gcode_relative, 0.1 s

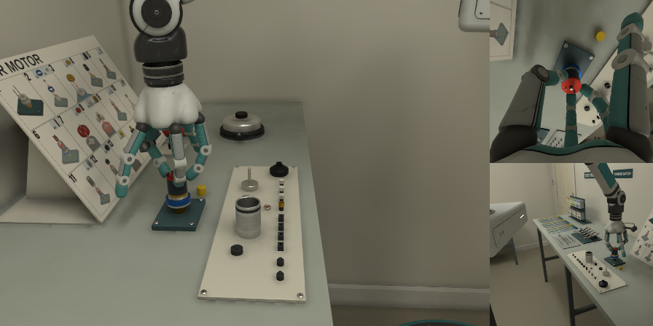R 548 379 933, -1 -2 -100, -99 14 0, 29, tips 0 -22 146, 99 -32 141, 13 18 147, -13 18 147, -89 -29 145. Camera 161 889 1212, 42 -82 -39, -90 -44 -3

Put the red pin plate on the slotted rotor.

G91 G1 X0.0 Y0.0 Z0.0 A0.0 B0.0 C0.0 S30.8
M100 (thumb) 0.0 -1.0 0.2
